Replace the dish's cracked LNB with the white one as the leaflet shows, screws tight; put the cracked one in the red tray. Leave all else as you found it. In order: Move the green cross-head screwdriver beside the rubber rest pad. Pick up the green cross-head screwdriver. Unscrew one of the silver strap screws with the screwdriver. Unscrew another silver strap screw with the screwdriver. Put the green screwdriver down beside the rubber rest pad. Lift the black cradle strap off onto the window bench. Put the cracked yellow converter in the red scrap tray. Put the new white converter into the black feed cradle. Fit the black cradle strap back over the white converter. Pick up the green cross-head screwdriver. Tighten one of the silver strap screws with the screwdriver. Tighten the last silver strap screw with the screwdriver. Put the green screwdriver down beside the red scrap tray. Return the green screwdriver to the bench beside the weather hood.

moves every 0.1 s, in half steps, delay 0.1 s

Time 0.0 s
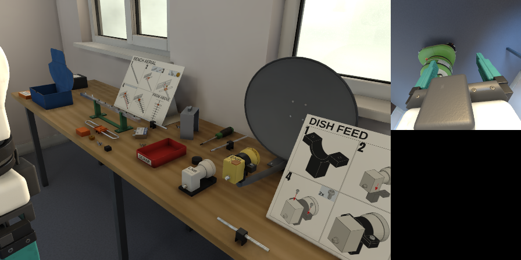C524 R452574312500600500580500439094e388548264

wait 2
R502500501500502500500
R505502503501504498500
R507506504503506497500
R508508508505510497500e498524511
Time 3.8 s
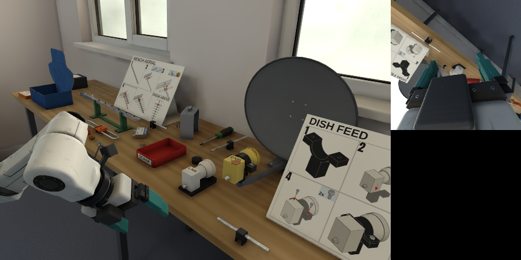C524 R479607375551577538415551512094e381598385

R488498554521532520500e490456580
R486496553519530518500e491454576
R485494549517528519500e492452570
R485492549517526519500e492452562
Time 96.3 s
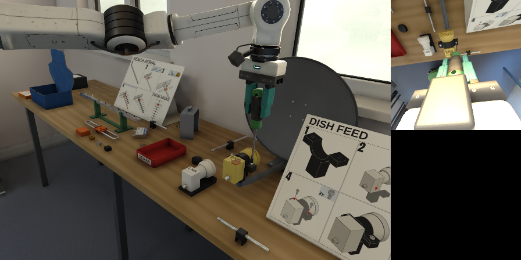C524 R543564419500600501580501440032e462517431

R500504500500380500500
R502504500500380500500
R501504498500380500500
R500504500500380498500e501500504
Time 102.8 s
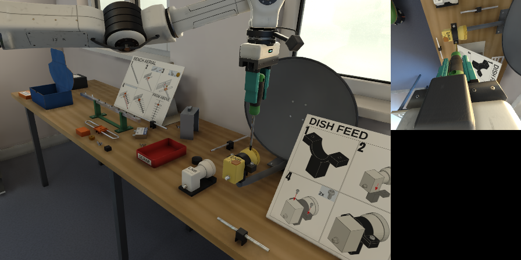C524 R540553420501600501569498572032e460516436

R403486552508550498500e431516615
R387496560510552498500e420524614
R380500564512556497500e408534606
R379506560516556496500e401534595
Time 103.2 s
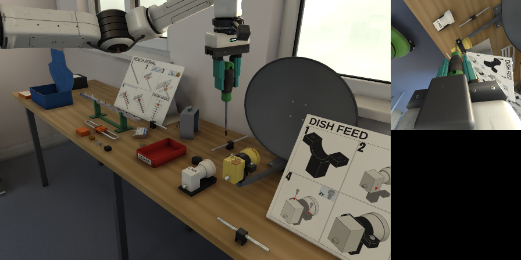C524 R521550431507600507591491541032e447521458

R381518553521556495500e399530584
R390540539531558493500e396536572
R399562526538558489500e397536560
R412582511546556487500e406536545
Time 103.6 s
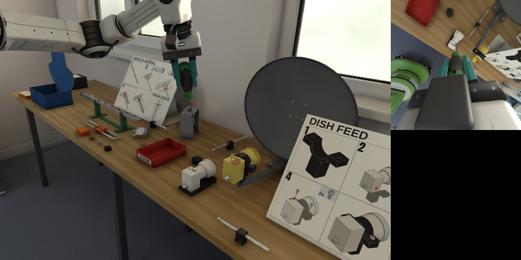C524 R496554442517597519599483498032e425528477

R420596503550552486500e415532533
R436600497550542486500e435526522
R448596496550534484500e456520513
R464592496547524483500e482520502
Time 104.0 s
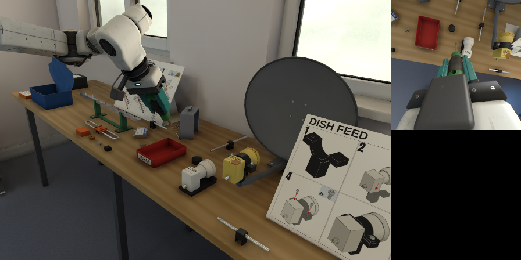C524 R480573443538583541588482456032e407535484

R474588496542518480500e500524492
R485584497539512481500e519530483
R490582500536508479500e527536477
R495582503536506479500e534542469
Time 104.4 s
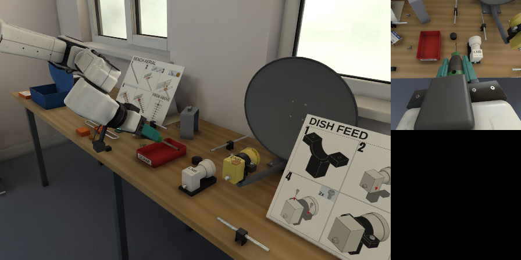C524 R474592443556560558578487438032e406540483

R495582505539506481500e524558463
R498582507537504481500e495584460
R500582508535504481500e466600461
R502574510531502484500e456594461
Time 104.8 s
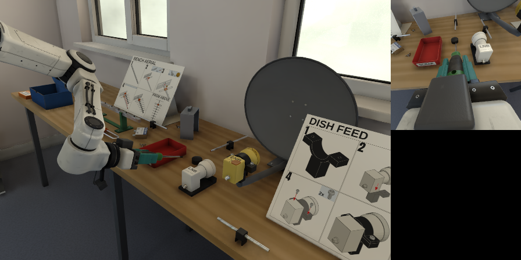C524 R473610444566533568573494432032e410553476

R502564510526502488500e454580462
R504552507518500490500e459562465
R504542507512500491500e464550470
R503532505507500494500e472538476
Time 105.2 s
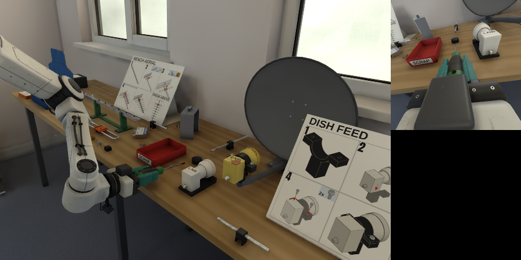C524 R473624445569513571572500430032e401570468

R501526504505500497500e479528482
R500518502503498497500e482520486
R501510504501500498524e483516490
R500504502e488508495
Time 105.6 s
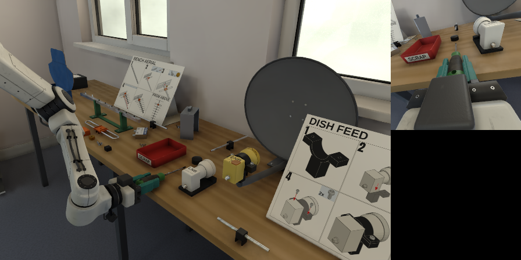C524 R474630446569508572572500430032e396576464

hold
hold
R500500500
hold
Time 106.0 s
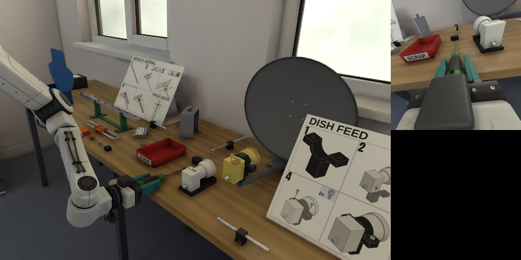C524 R474630446570507571572500430044e394577463

hold
hold
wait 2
R500480500497500503500e481498507
R500460500492500508538e465494517
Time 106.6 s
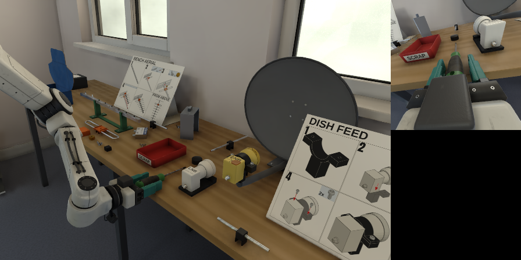C524 R474630446570508571572500430056e394577463

R498448500483498516500e466480529
R498444499472498527500
R498446499460500538500
R499450494451500547500
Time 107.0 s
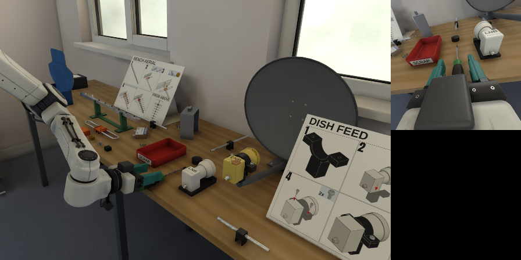C524 R473621446567525570572500431056e387573468

R504450489448500549500
R511446485448500549500
R525438484448500549500
R538430479448500549500e581484495
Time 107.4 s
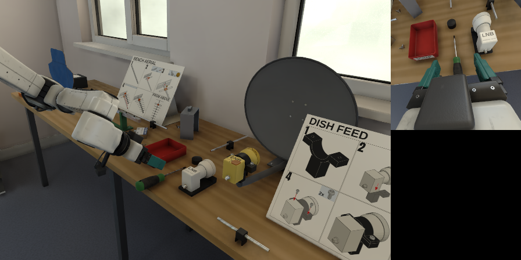C524 R474610444550568553572500431087e386569473

R553426473450502549500e615442509
R569424469453502544500e635394521
R589432467461500536500e635374513
R603448465470498528500e625404482
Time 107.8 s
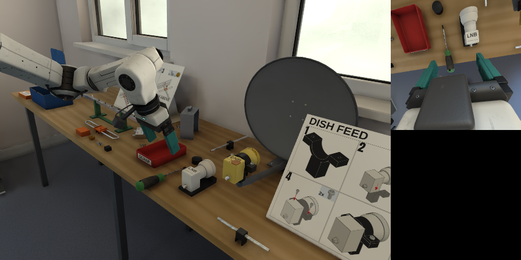C524 R485595439521595523571501430094e407557475

R615468466478498520500e616442452
R624484466486498511500e611460432
R626492468492498508500e605458424
R625494470493500506500
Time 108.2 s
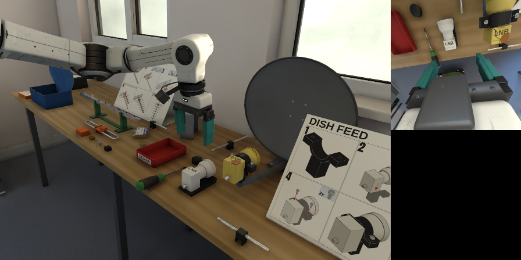C524 R508587432506600506572500431094e433541467

R611496474495500505500
R593496478495498503500
R566498484
R543500492500500500500
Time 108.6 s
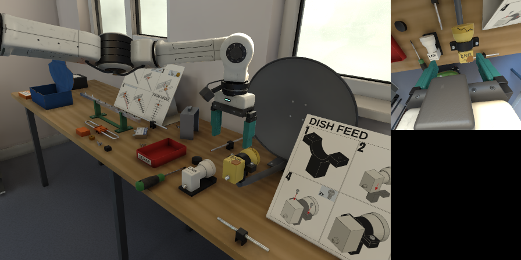C524 R531585426500600501572500431094e452532448

R522502497
R508502498500500500500
hold
hold
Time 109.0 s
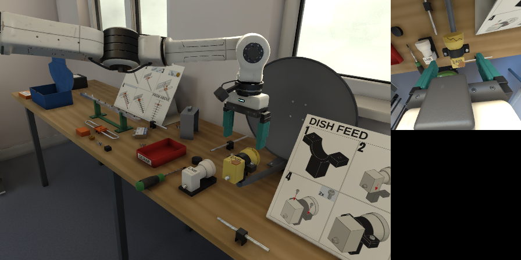C524 R537585425500600500572500431094e456529441

R500526500
R500554500
R500564500
R500558500
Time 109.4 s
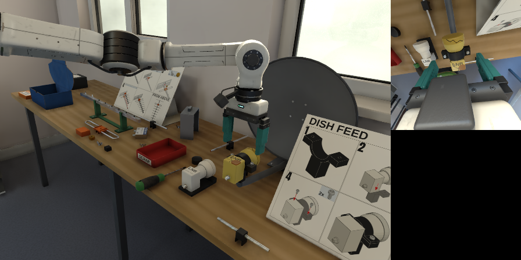C524 R537591425500600500572500431094e456532440

R500540500
R498524500500500500493
R500508500
hold
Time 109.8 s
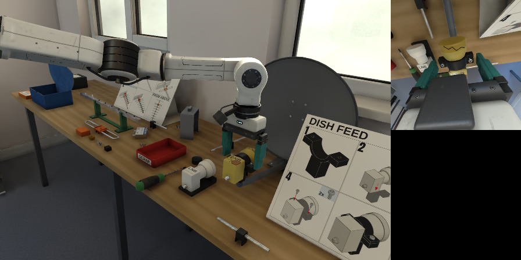C524 R537600425500600500572500431094e456536439

hold
R500498500502500500493
hold
R500500500500498500493
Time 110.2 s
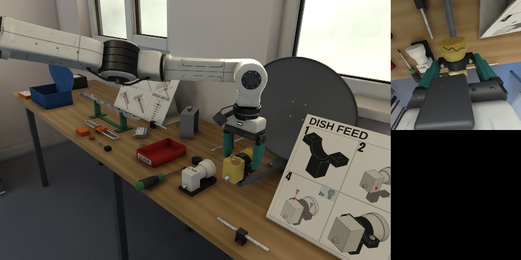C524 R537600425500600500572500431084e456536438

hold
R500500500500500500493
hold
hold
R498490500
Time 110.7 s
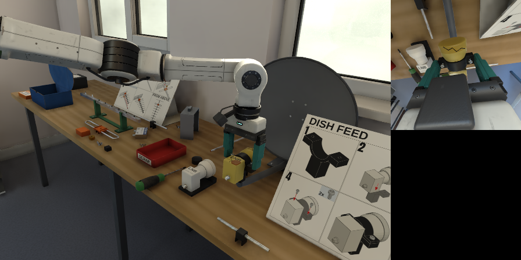C524 R537600425500600500572500431083e456536438

R498480499
R498464500
R496454499e498474517
R481446496e489480531
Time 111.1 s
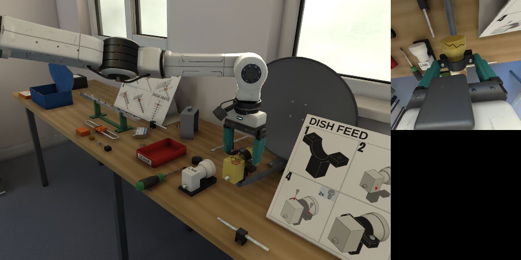C524 R537596425500600501572500431083e456535440

R461450491
R431462488
R407476481
R390494479
